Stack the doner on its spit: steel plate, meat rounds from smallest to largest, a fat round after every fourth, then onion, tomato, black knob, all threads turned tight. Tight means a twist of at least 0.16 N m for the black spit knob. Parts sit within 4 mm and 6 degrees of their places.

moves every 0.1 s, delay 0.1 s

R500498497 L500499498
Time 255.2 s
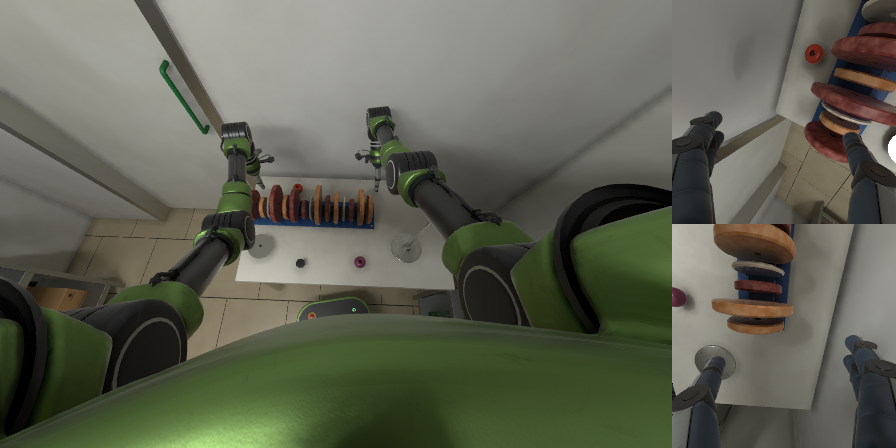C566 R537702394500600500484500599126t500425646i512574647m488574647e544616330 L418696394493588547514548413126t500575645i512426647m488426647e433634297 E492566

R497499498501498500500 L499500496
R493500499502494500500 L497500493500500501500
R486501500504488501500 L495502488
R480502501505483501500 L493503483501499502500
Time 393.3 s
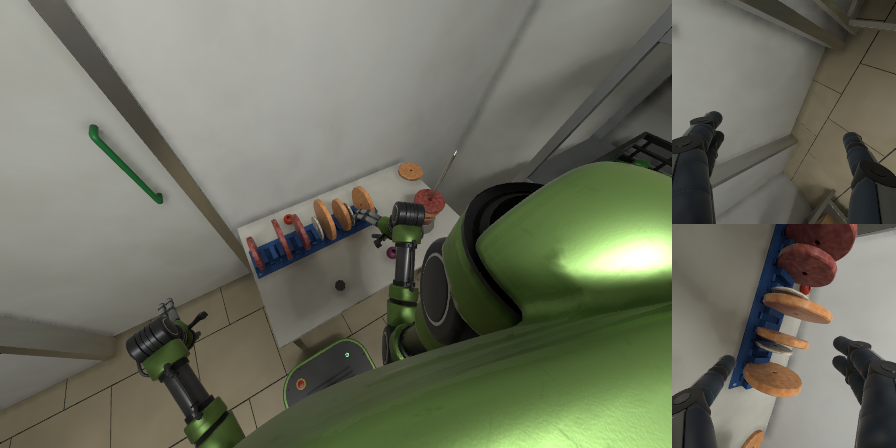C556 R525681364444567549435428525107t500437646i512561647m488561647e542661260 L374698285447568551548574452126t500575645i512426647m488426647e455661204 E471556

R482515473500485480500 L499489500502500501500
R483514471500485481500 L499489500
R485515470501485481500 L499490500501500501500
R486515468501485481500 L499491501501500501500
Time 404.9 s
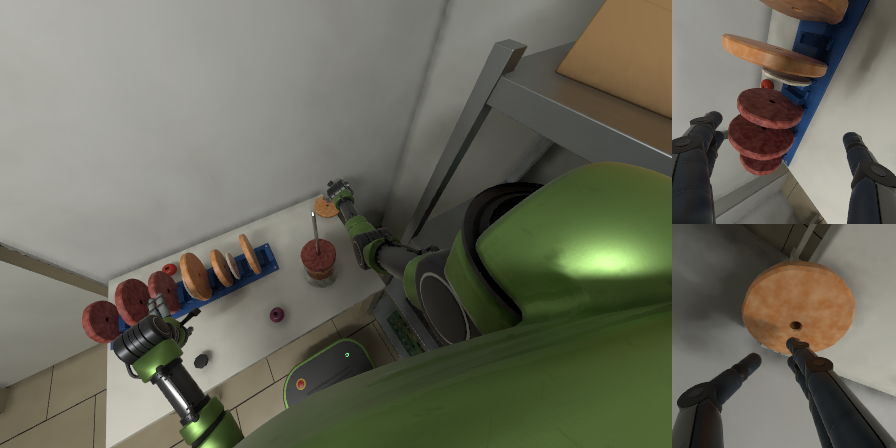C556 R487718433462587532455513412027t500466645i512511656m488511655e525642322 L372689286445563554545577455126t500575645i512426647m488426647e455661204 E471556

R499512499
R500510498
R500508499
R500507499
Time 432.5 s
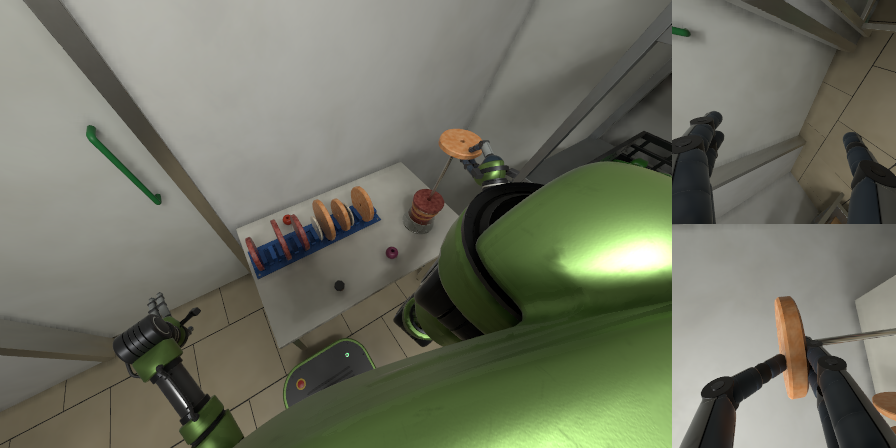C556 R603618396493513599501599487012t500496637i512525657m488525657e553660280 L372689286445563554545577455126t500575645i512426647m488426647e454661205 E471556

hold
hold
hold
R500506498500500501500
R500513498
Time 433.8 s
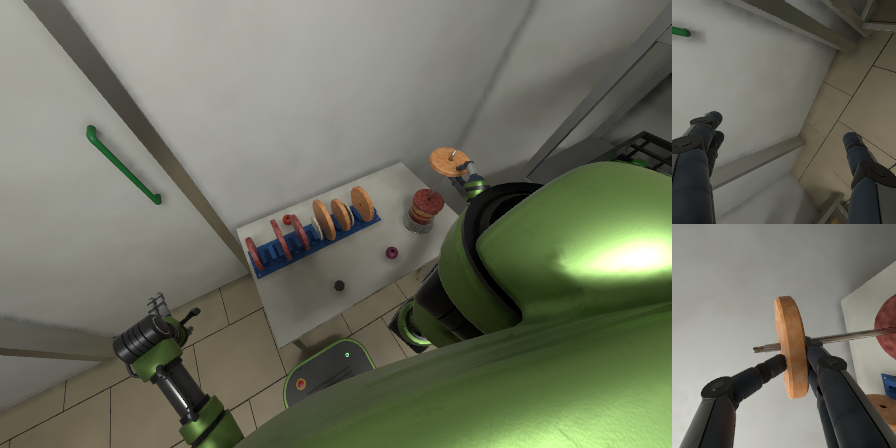C556 R602643397492514599501599486012t500496637i512525657m488525657e549661275 L372689286445563554545577455126t500575645i512426647m488426647e454661205 E471556

R500567498
R500567498
R499564498
R500558498
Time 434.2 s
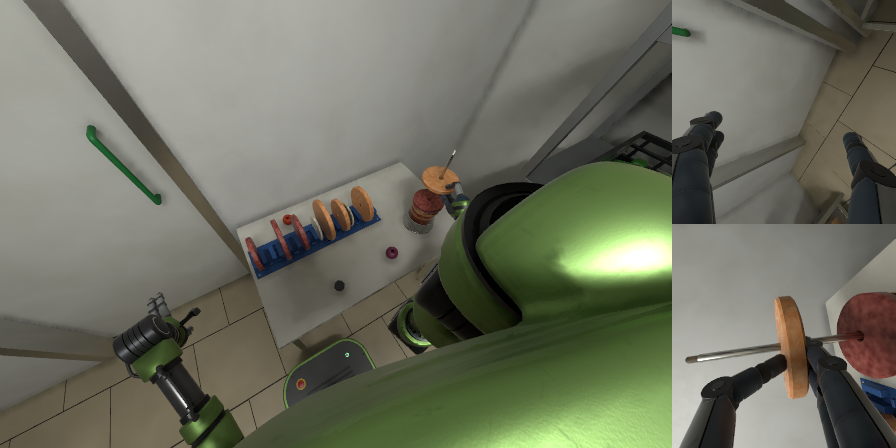C556 R602665397492514599501599486012t500496637i512525657m488525657e550661276 L372689286445563554545577455126t500575645i512426647m488426647e454661205 E471556

R500546498
R500535498
R500525498
R499520498
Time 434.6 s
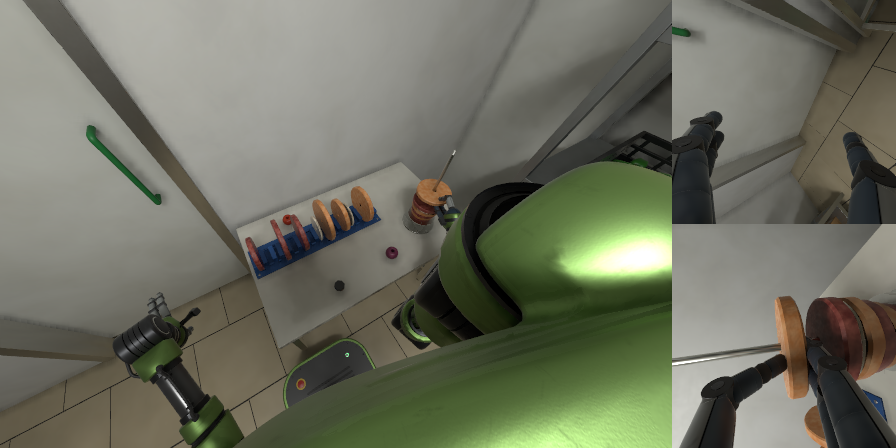C556 R602679396492514599501599486012t500496637i512525657m488525657e552660279 L372689286445563554545577455126t500575645i512426647m488426647e454661205 E471556

R499513498
hold
hold
R500499498
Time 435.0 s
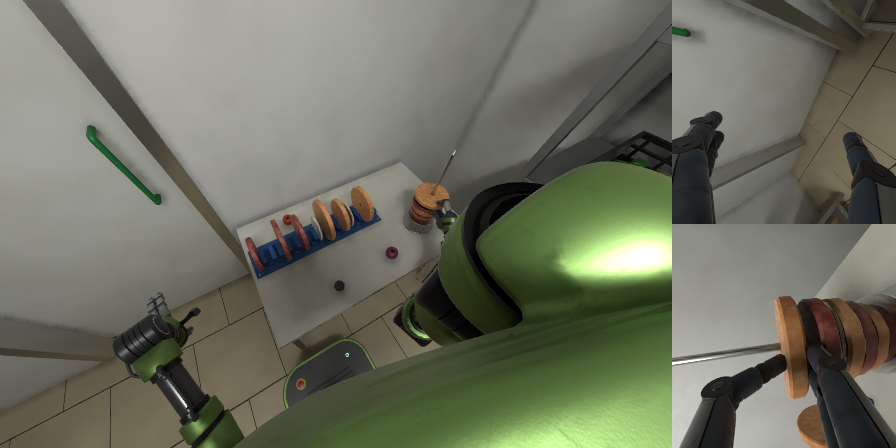C556 R602683397492514599501599486012t500496637i512525657m488525657e553660280 L372689286445563554545577455126t500575645i512426647m488426647e454661205 E471556

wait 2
Rt500487501i500499500m500499500
Rt500488499i500499500m500499500
Rt500490498i500501500m500501500
Rt500491499m500499500
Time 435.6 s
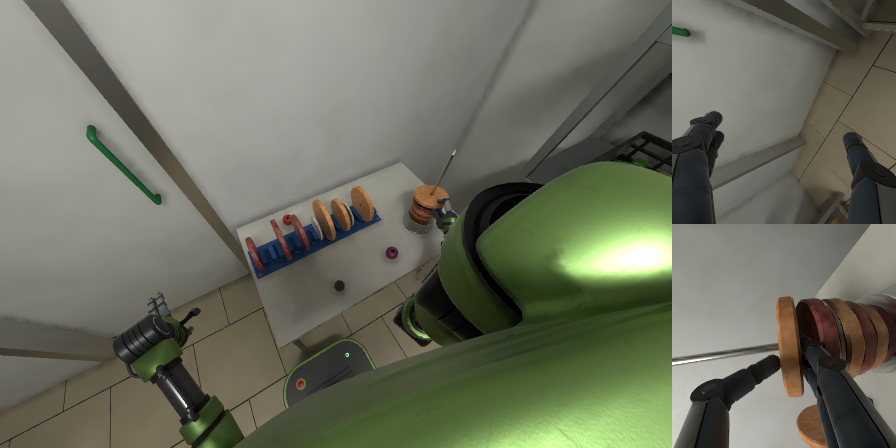C556 R602683397492514599501599486023t500486637i512525657m488525657e553660280 L372689286445563554545577455126t500575645i512426647m488426647e454661205 E471556

Rt500499501m500499500
Rt500502502m500499500
hold
hold
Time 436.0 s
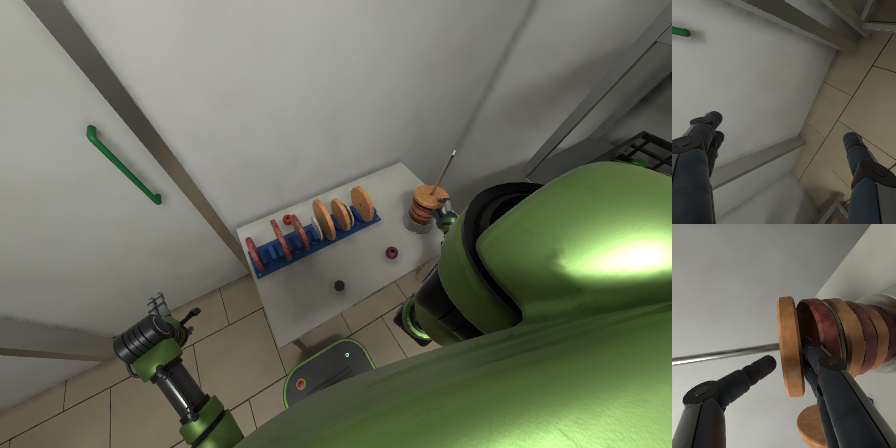C556 R602683397492514599501599486024t500485638i512525657m488526658e553660280 L372689286445563554545577455126t500575645i512426647m488426647e454661205 E471556

hold
R500500490
R501501481
R502503472
R502503468
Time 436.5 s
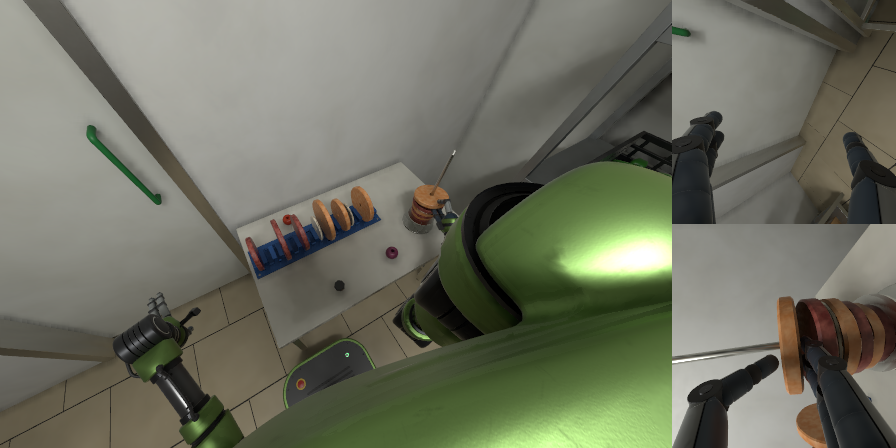C556 R603683393492514599501599486023t500486638i512525657m488526657e551661277 L372689286445563554545577455126t500575645i512426647m488426647e454661205 E471556

R502503469t500501500
R501502473
R501501482
Rt500496504
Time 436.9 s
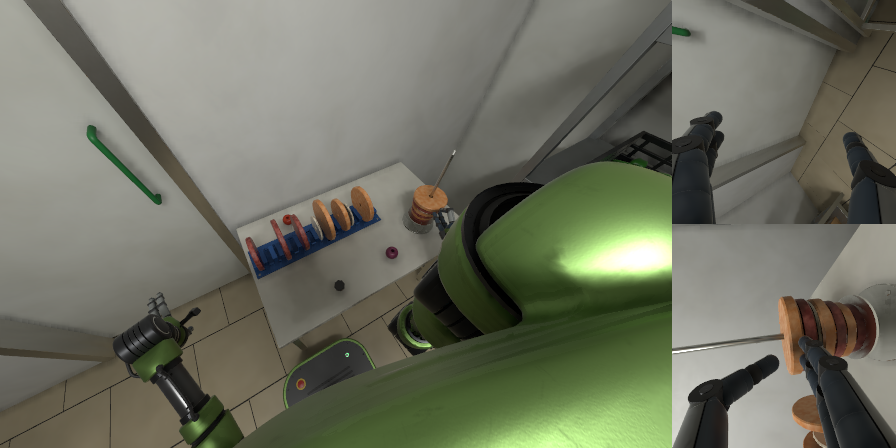C556 R603684384492514599501599486022t500487638i512525657m488525657e548661273 L372689286445563554545577455126t500575645i512426647m488426647e454661205 E471556

Rt500493506
Rt500492506
R500499499t500494504
R493498497500498498500t500496502
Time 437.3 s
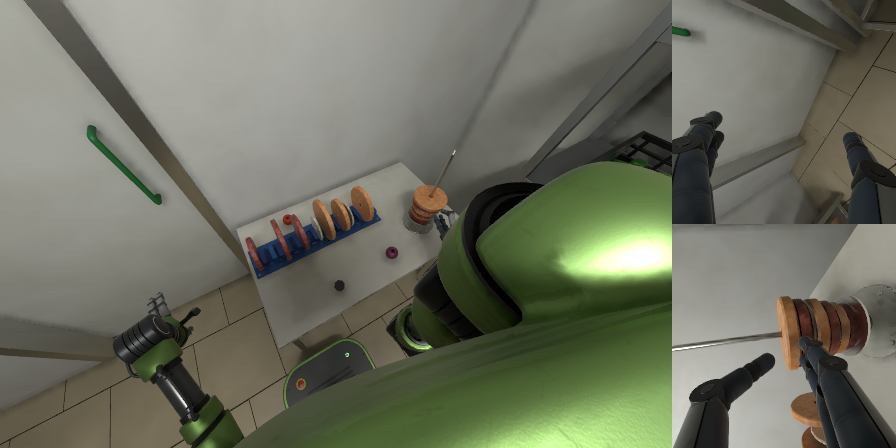C556 R603685383492514599501599486030t500479644i512525657m488525657e548661273 L372689286445563554545577455126t500575645i512426647m488426647e454661205 E471556

R482498495499495495500
R466497492498491491500
R451496491497487488500
R440495491496484486500
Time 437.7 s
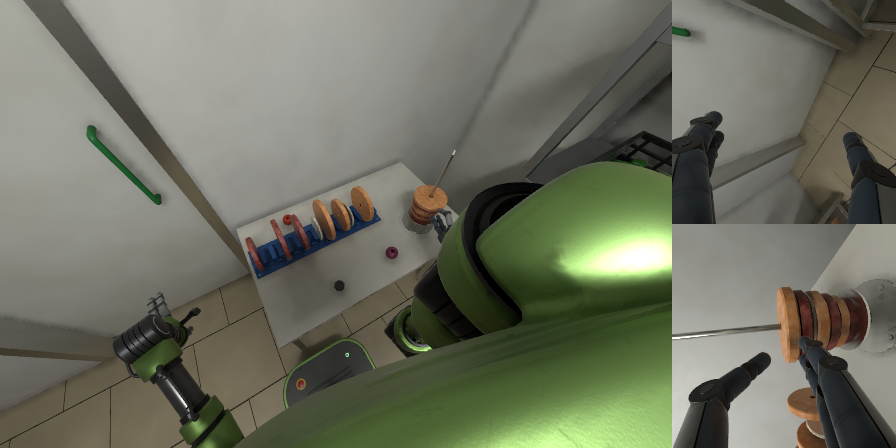C556 R597684381487516598508599485031t500477645i512525657m488525657e544662270 L372689286445563554545577455126t500575645i512426647m488426647e454661205 E471556

R434494494496482485500
R432493496495481486500
R431492497494480487500
R430492497494480487500
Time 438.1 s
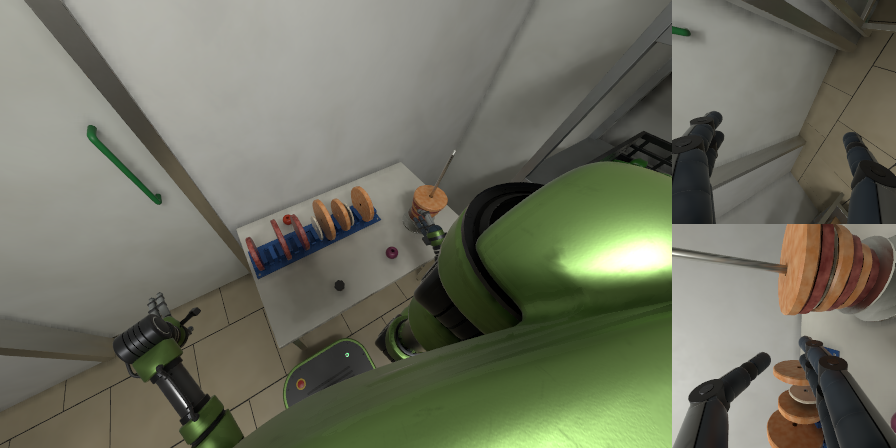C556 R575683379472524593527595483032t500477645i512526657m488525657e538662264 L372689286445563554545577455126t500575645i512426647m488426647e454661205 E471556

R430492497494480487500
R430492496494480487500
R430492495494481487500
R431491493494481487500
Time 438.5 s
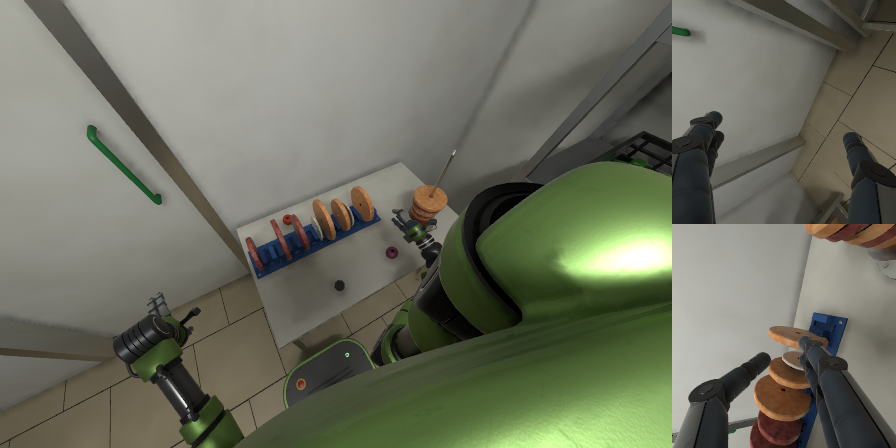C556 R549680378456538581547587485032t500477645i512526657m488525657e536661258 L372689286445563554545577455126t500575645i512426647m488426647e454661205 E471556

R431491492494481486500
R431491490495481486500
R431491488495481485500
R431491485496482485500
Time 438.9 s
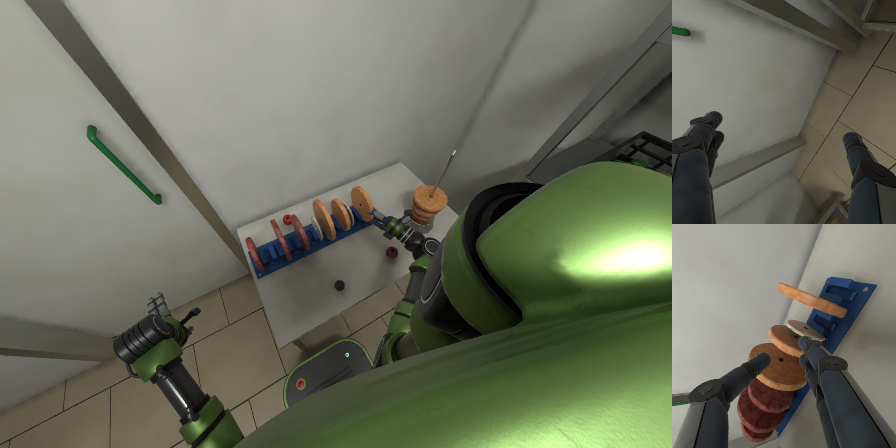C556 R529678375448549570561579490032t500477645i512526657m488525657e537661254 L372689286445563554545577455126t500575645i512426647m488426647e454661205 E471556

R431491483496483485500
R431491481497483485500
R432491480498483485500
R432491478500484484500
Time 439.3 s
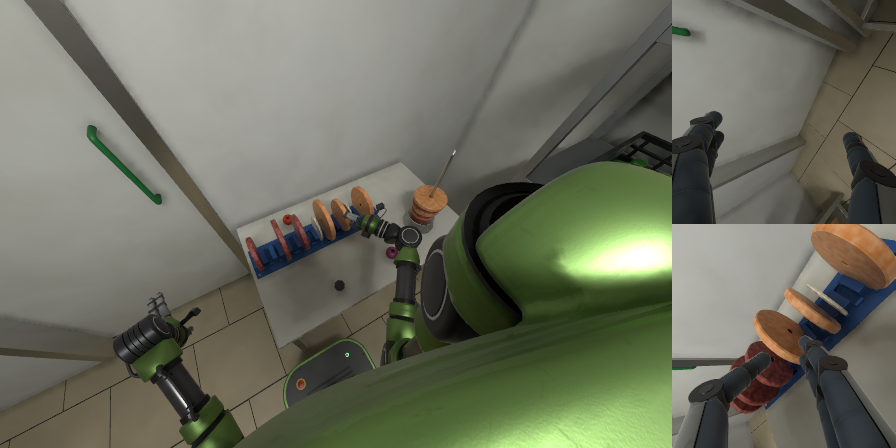C556 R506676369446562557575566500032t500477645i512526657m488525657e541660252 L372689286445563554545577455126t500575645i512426647m488426647e454661205 E471556

R432491477501484485500
R432492476502485485500
R433494475502485485500
R433496474503486486500
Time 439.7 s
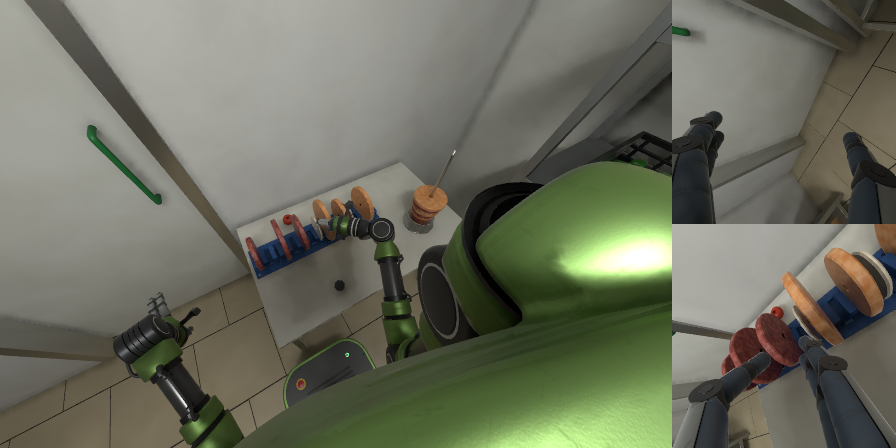C556 R484674361449571549585551515032t500477645i512526657m488525657e545661255 L372689286445563554545577455126t500575645i512426647m488426647e454661205 E471556

R432498473503487486500
R432500474504488487500
R432503474504488486500
R432507474504489486500
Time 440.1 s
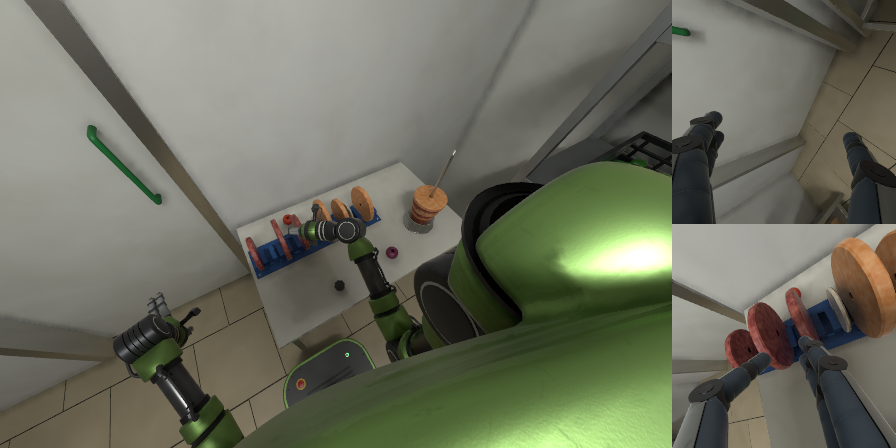C556 R462674353455577545589536529032t500477645i512526657m488525657e545662263 L372689286445563554545577455126t500575645i512426647m488426647e454661205 E471556

R432510475505489486500
R434516476504490485500
R435520477504491484500
R437527481504493482500
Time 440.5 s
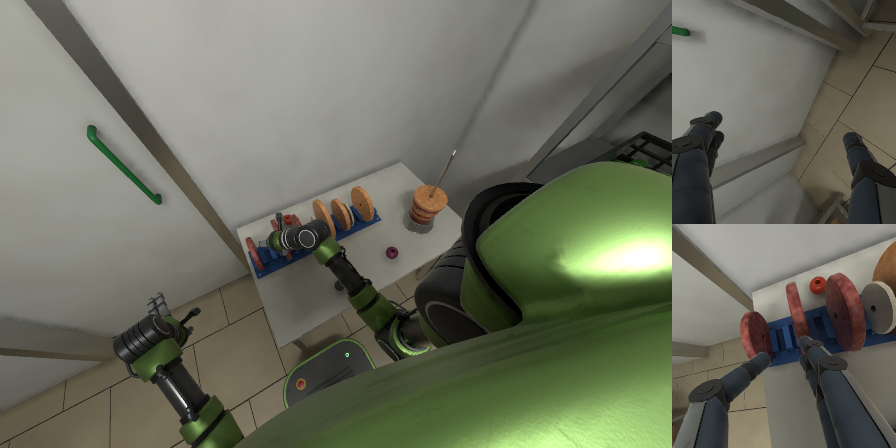C556 R440678345463582544590518541032t500477645i512526657m488525657e536661273 L372689286445563554545577455126t500575645i512426647m488426647e454661205 E471556

R441534486503494481500
R452541496502495484500
R466545508501497490500
R480544515
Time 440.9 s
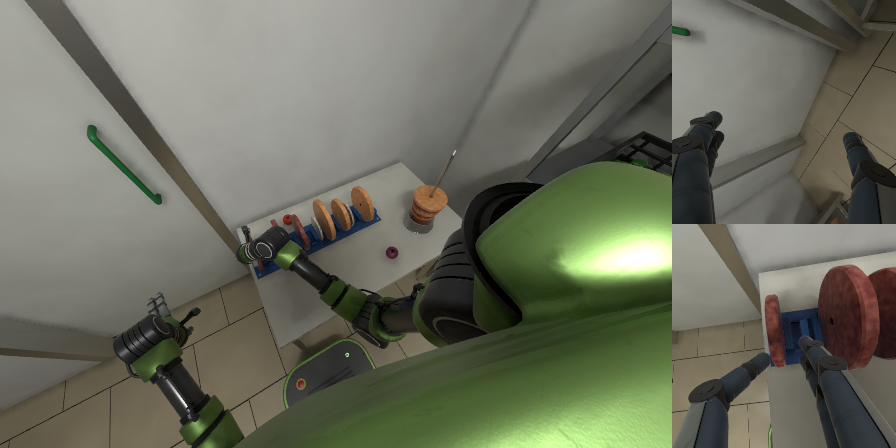C556 R422690341478586545588498547032t500477645i512526657m488525657e521658280 L372689286445564554545577455126t500575645i512426647m488426647e455661205 E471556

R488539518
R492532515
R492525512
R494517507
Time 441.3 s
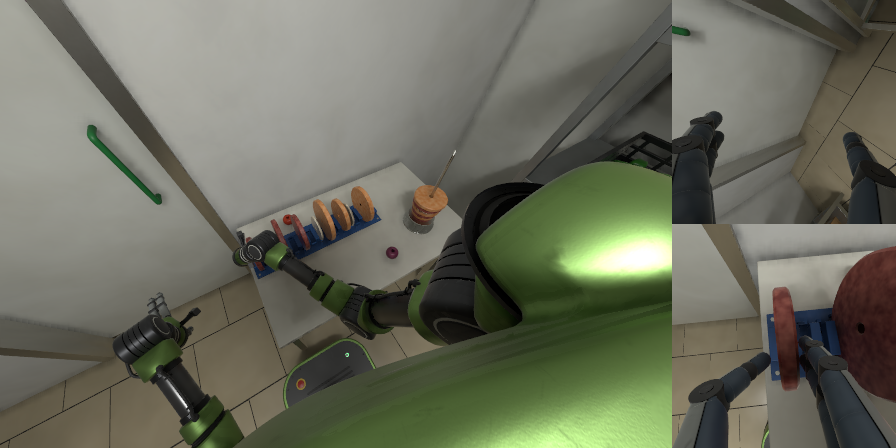C556 R417703346479587545588496547032t500477645i512526657m488525657e517657283 L372689286445563554545577455126t500575645i512426647m488426647e455661205 E471556

R497509504
hold
hold
hold
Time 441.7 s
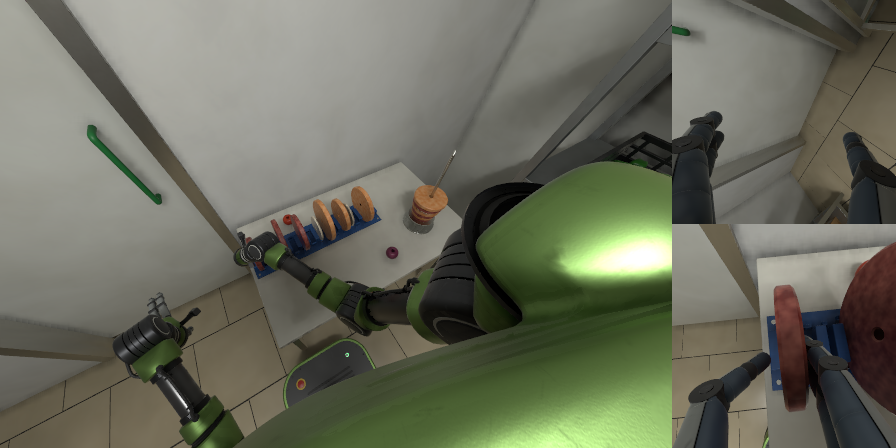C556 R415707348479587545588496547032t500477645i512526657m488525657e516656284 L372689286445563554545577455126t500575645i512426647m488426647e455661205 E471556

hold
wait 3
Rt500513500
Rt500519495
Rt500525489
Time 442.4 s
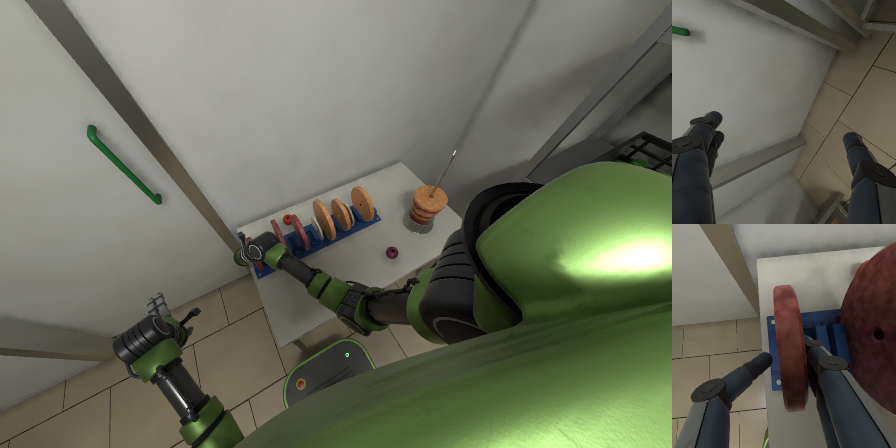C556 R415707348479587545588496547022t500486645i512526657m488525657e516656284 L372689286445563554545577455126t500575645i512426647m488426647e455661205 E471556

Rt500524487
Rt500523485
Rt500522484
R502499500t500521483
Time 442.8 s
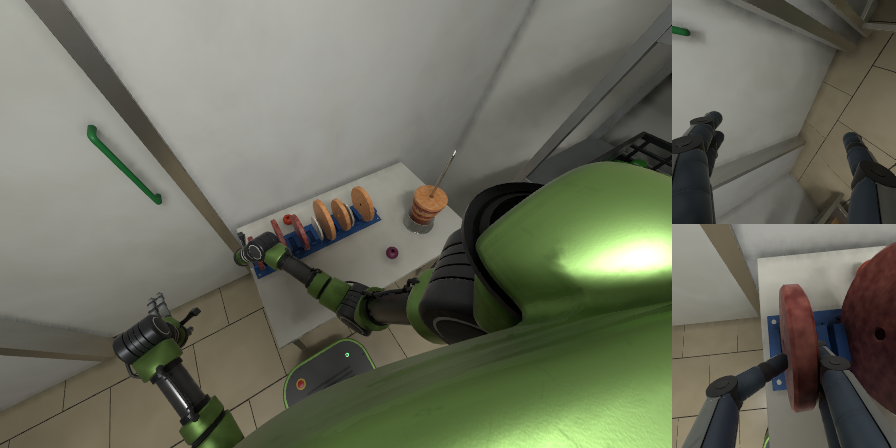C556 R415707347479587545588497548015t500498639i512530657m488530658e516656284 L372689286445564554545577455126t500575645i512426647m488426647e455661205 E471556

Rt500521483m500494500
Rt500521483
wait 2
R501492498
R500482495
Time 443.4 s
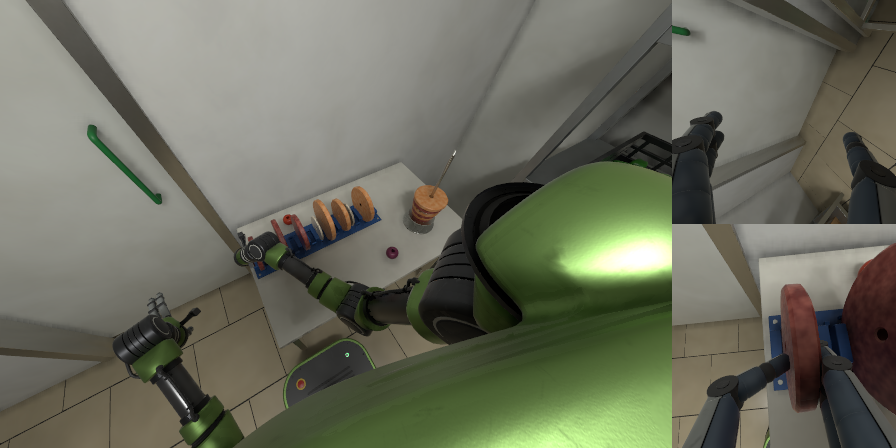C556 R415707347478587545588498548015t500500638i512531657m488533658e516656284 L373689286445564554545577455126t500575645i512426647m488426647e455661205 E471556

R502466492
R505451492501501501500
R512439493501502505500
R519433496501503510500
